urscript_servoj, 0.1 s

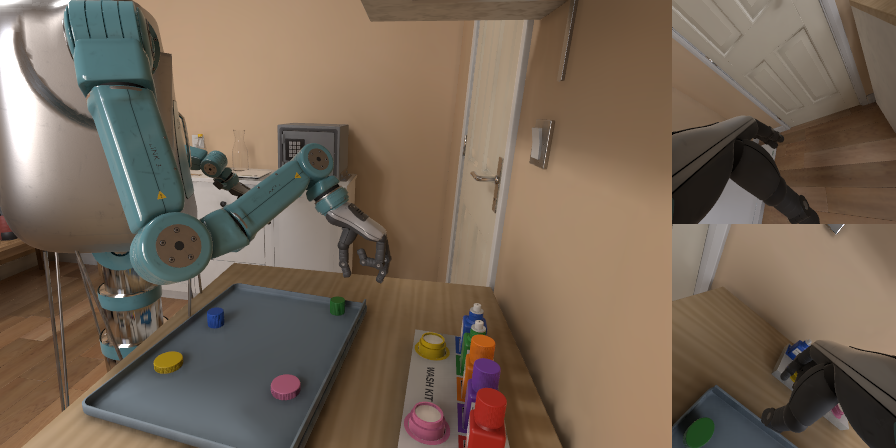R joints 9 24 -17 119 -8 -98 59, 426 -298 120, 0 0 -100, 76 -66 0, 31, tips 15 15 124, 15 78 126, 6 43 74. L joints -25 52 -4 117 21 -44 35, 335 368 43, 0 0 -100, -100 0 0, 96, tips 15 12 123, 21 -106 124, 4 -106 125. Torso joints 381. Base. Camera 111 -915 419, 37 89 -28, 93 -38 2
servoj([0.1616, 0.4152, -0.2994, 2.0737, -0.1387, -1.7029, 1.0340]) # right
rq_move(173) # right
set_thumb([0.015, 0.015, 0.124]) # right
set_index([0.015, 0.078, 0.126]) # right
set_middle([0.006, 0.043, 0.074]) # right
servoj([-0.4309, 0.9022, -0.0741, 2.0484, 0.3664, -0.7763, 0.6104]) # left
rq_move(0) # left
set_thumb([0.015, 0.012, 0.123]) # left
set_index([0.021, -0.106, 0.124]) # left
set_middle([0.004, -0.106, 0.125]) # left
set_torso([0.381])
set_base([0.000, 0.000, 0.0000])

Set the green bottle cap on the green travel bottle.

servoj([0.1193, 0.4230, -0.4202, 2.0995, -0.1313, -1.5925, 0.9851]) # right
rq_move(174) # right
set_index([0.016, 0.079, 0.126]) # right
servoj([-0.4302, 0.9010, -0.0750, 2.0480, 0.3652, -0.7766, 0.6102]) # left
set_base([0.000, 0.000, 0.0002])
